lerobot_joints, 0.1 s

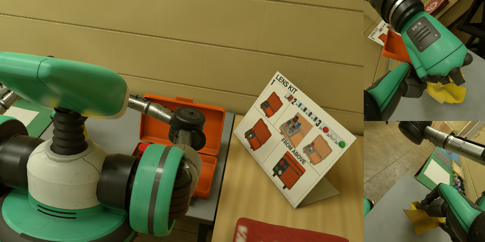R joints 90 2 -81 88 83 -63 -5, 399 214 132, -1 -4 -100, 2 100 -4, 0, tips 13 49 123, 21 45 124, 4 57 128, -12 46 122, -27 49 109. L joints 55 47 -31 96 93 -96 -56, 492 210 130, -1 4 -100, 3 100 4, 0, tips 15 -52 119, 22 -59 127, 4 -49 123, -12 -48 122, -28 -50 109. Torso joints 206. Base. Camera -478 -336 950, 78 14 -60, 21 -98 5
{"right_j1.pos": 89.7, "right_j2.pos": 2.4, "right_j3.pos": -81.4, "right_j4.pos": 87.7, "right_j5.pos": 82.9, "right_j6.pos": -63.0, "right_j7.pos": -5.5, "right_grip.pos": 0, "right_thumb_x.pos": 12.8, "right_thumb_y.pos": 49.1, "right_thumb_z.pos": 122.7, "right_index_x.pos": 21.1, "right_index_y.pos": 44.5, "right_index_z.pos": 123.6, "right_middle_x.pos": 4.4, "right_middle_y.pos": 56.7, "right_middle_z.pos": 127.6, "right_ring_x.pos": -12.4, "right_ring_y.pos": 46.5, "right_ring_z.pos": 121.9, "right_little_x.pos": -27.1, "right_little_y.pos": 48.9, "right_little_z.pos": 109.3, "left_j1.pos": 55.5, "left_j2.pos": 46.8, "left_j3.pos": -30.9, "left_j4.pos": 95.6, "left_j5.pos": 92.7, "left_j6.pos": -96.3, "left_j7.pos": -55.8, "left_grip.pos": 0, "left_thumb_x.pos": 14.8, "left_thumb_y.pos": -52.1, "left_thumb_z.pos": 119.2, "left_index_x.pos": 22.4, "left_index_y.pos": -58.6, "left_index_z.pos": 126.6, "left_middle_x.pos": 3.9, "left_middle_y.pos": -49.0, "left_middle_z.pos": 122.8, "left_ring_x.pos": -12.4, "left_ring_y.pos": -47.9, "left_ring_z.pos": 121.8, "left_little_x.pos": -27.9, "left_little_y.pos": -50.2, "left_little_z.pos": 109.4, "t1.pos": 205.9, "forward.pos": 0.0, "left.pos": 0.0, "turn_left.pos": 0.0}

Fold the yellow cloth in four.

{"right_j1.pos": 87.9, "right_j2.pos": 1.8, "right_j3.pos": -82.5, "right_j4.pos": 82.4, "right_j5.pos": 83.4, "right_j6.pos": -60.9, "right_j7.pos": -10.8, "right_grip.pos": 0, "right_thumb_x.pos": 20.6, "right_thumb_y.pos": 82.9, "right_thumb_z.pos": 101.6, "right_index_x.pos": 17.6, "right_index_y.pos": 25.5, "right_index_z.pos": 113.0, "right_middle_x.pos": 4.7, "right_middle_y.pos": 39.8, "right_middle_z.pos": 118.8, "right_ring_x.pos": -12.4, "right_ring_y.pos": 46.4, "right_ring_z.pos": 121.9, "right_little_x.pos": -27.0, "right_little_y.pos": 48.9, "right_little_z.pos": 109.3, "left_j1.pos": 56.8, "left_j2.pos": 43.5, "left_j3.pos": -33.1, "left_j4.pos": 89.0, "left_j5.pos": 89.6, "left_j6.pos": -95.0, "left_j7.pos": -60.1, "left_grip.pos": 0, "left_thumb_x.pos": 19.7, "left_thumb_y.pos": -75.8, "left_thumb_z.pos": 104.3, "left_index_x.pos": 19.0, "left_index_y.pos": -33.1, "left_index_z.pos": 114.9, "left_middle_x.pos": 4.7, "left_middle_y.pos": -42.8, "left_middle_z.pos": 119.6, "left_ring_x.pos": -12.5, "left_ring_y.pos": -47.8, "left_ring_z.pos": 121.8, "left_little_x.pos": -27.9, "left_little_y.pos": -50.2, "left_little_z.pos": 109.4, "t1.pos": 205.4, "forward.pos": 0.1, "left.pos": 0.0, "turn_left.pos": 0.0}
